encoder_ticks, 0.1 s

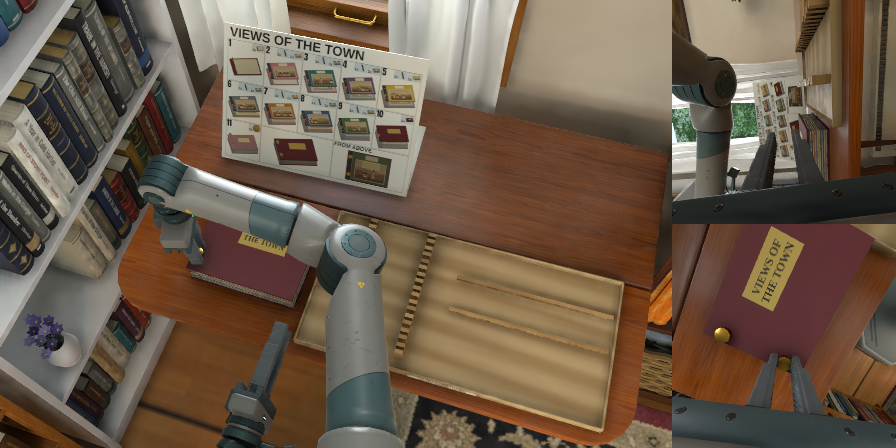R joints 77 22 -69 81 -105 103 165, 695 -105 62, 0 -1 -100, -94 35 0, 21. L joints 19 2 -74 123 -42 -57 -39, 462 -212 94, 80 -60 1, -3 -6 -100, 24. Torso joints 572. Base. Camera -27 -204 1305, 48 -12 -87, -32 -94 -4
2924,2296,1268,2965,853,3221,3929,21,2266,2071,1208,3447,1575,1397,1604,24,572,0,0,2048

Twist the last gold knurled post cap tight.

2925,2295,1267,2962,852,3221,3928,31,2266,2071,1208,3446,1575,1397,1604,24,572,0,0,2048
